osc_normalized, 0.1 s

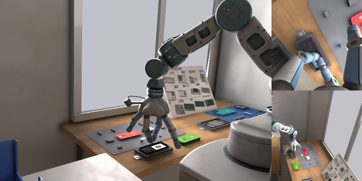R 423 18 811, 0 0 -100, 26 -97 0, 0, tips 0 -7 158, 107 0 151, 0 9 158, -107 0 151. Camera -175 596 1162, 76 -62 -21, -62 -78 5

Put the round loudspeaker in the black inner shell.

[-0.023, 0.037, -0.004, 0.000, 0.000, 0.000, 1.00, 0.000, 0.000, 0.000, 0.000, 0.000, 0.000, 0.000, 0.000, 0.000, 0.000, 0.000, 0.000]
